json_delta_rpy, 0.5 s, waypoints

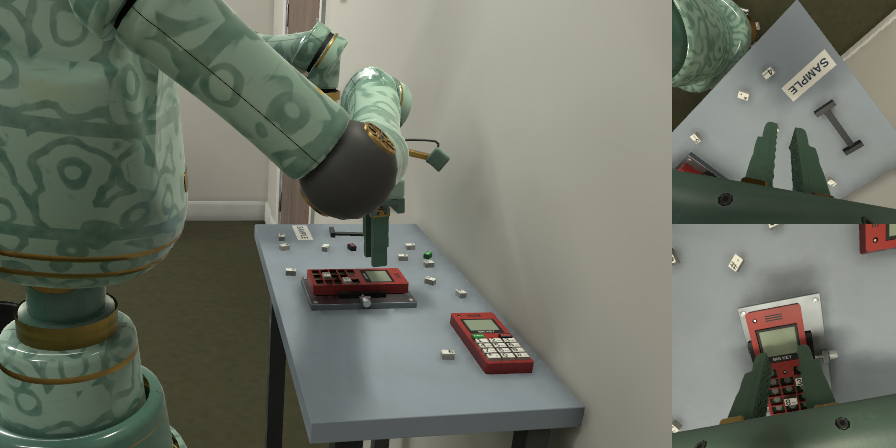R 408 7 843, 8 1 -100, 6 -100 0, 27. L 353 224 882, 0 -1 -100, 82 57 -1, 15. Base. Camera 160 -924 1196, 19 93 -31, 98 -18 6

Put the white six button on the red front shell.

{"right": {"position": {"x": 128.5, "y": -11.8, "z": -9.9}, "rotation": {"roll": 0.6, "pitch": -15.2, "yaw": 7.6}}, "left": {"position": {"x": 0.2, "y": 0.0, "z": -0.3}}}
